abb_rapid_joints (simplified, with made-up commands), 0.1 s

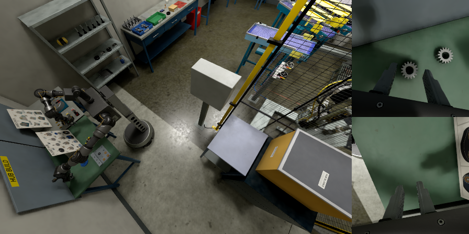R joints 111 39 -118 126 -69 5 80, 436 -269 976, 0 0 -100, 100 6 0, 24. L joints 87 16 -108 40 -46 11 96, 788 225 907, 42 -21 -88, -44 -90 0, 49. Torso joints 757. Base. Camera -126 1110 2245, -25 -35 -90, -69 72 -9
T_ROB_R: MoveAbsJ [111.3,39.4,-118.2,125.6,-69.1,5.1,79.5], v10, fine, tool0;
T_ROB_R: g_MoveTo 23.8;
T_ROB_L: MoveAbsJ [86.5,15.6,-108.2,40.0,-46.4,10.7,96.3], v10, fine, tool0;
T_ROB_L: g_MoveTo 48.6;
Set_torso [756.7];
Set_base [0.0,0.0,0.0];

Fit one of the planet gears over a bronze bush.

T_ROB_L: MoveAbsJ [84.2,14.3,-108.6,36.8,-44.6,11.4,95.2], v150, fine, tool0;
Set_base [-0.2,0.0,0.0];
